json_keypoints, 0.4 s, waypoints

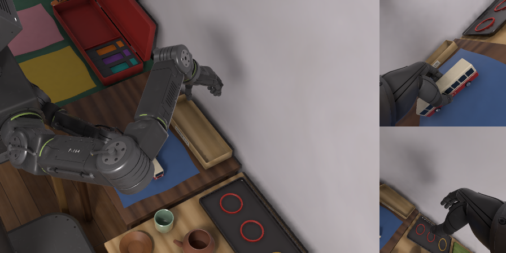R 519 -249 1263, 0 0 -100, 100 0 0, 53, tips 13 7 105, 18 73 105, 3 72 105, -10 73 102, -23 74 92. L 441 -101 830, 19 -1 -98, -98 6 -19, 30, tips 12 -16 104, 17 -59 105, 3 -59 105, -11 -59 102, -23 -59 92. Base. Camera -61 -1050 2373, 35 51 -79, 85 -52 5
{"right": {"points": [519.8, -249.5, 1383.5, 483.0, -249.4, 1263.6, 556.0, -249.4, 1263.4], "thumb": [12.6, 6.6, 104.7], "index": [17.7, 72.6, 105.4], "middle": [3.4, 71.9, 105.4], "ring": [-10.4, 72.7, 102.3], "little": [-23.3, 73.9, 91.6]}, "left": {"points": [419.0, -99.9, 948.3, 417.0, -99.3, 825.7, 465.9, -102.4, 835.1], "thumb": [12.4, -16.3, 104.4], "index": [17.3, -58.8, 105.4], "middle": [3.0, -58.8, 104.8], "ring": [-10.9, -58.6, 102.2], "little": [-23.4, -59.2, 92.0]}, "base": [0.0, 0.0, 0.000]}

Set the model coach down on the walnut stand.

{"right": {"points": [519.1, -249.8, 1383.7, 482.3, -249.8, 1263.7, 555.5, -249.8, 1263.6], "thumb": [12.8, 6.9, 104.7], "index": [17.6, 72.6, 105.4], "middle": [3.4, 72.4, 105.3], "ring": [-10.5, 72.3, 102.3]}, "left": {"points": [419.9, -99.5, 945.5, 423.9, -99.3, 824.3, 458.5, -101.5, 830.5], "thumb": [12.3, -30.8, 101.4], "index": [16.9, -50.8, 103.6], "middle": [3.2, -56.0, 104.1], "ring": [-10.4, -57.3, 102.1], "little": [-23.5, -59.1, 91.9]}, "base": [-0.1, 0.0, 0.000]}
